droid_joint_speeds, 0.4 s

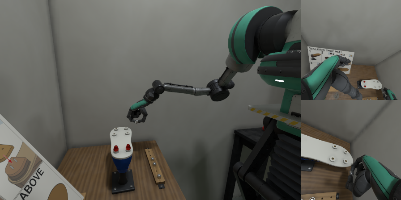R joints -14 38 12 108 23 -65 28, 414 -446 192, -1 0 -100, 91 -41 -1, 5, tips 18 33 106, 18 62 107, 6 44 66, -10 42 58, -22 40 53. L joints 71 18 -25 100 57 -106 85, 498 31 646, -4 -73 -68, -93 -23 29, 96, tips 15 12 123, 21 -106 124, 4 -106 125, -13 -107 122, -28 -104 102. Torso joints 428. Base. Camera 514 262 494, -23 -94 -24, -97 23 2

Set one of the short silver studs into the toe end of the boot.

[0.91, 0.40, -0.62, -1.01, 1.49, 0.29, -1.99, 1.00, 0.000, 0.000, 0.000, 0.000, 0.000, 0.000, 0.000, 0.000, 0.000, 0.000, -0.001, 0.004, 0.002, 0.000, 0.004, 0.00, 0.00, 0.00, 0.00, 0.00, 0.00, 0.00, 0.00, 0.000, 0.000, 0.000, 0.000, 0.000, 0.000, 0.000, 0.000, 0.000, 0.000, 0.000, 0.000, 0.000, 0.000, 0.000, 0.000, 0.000, 0.000, 0.000]
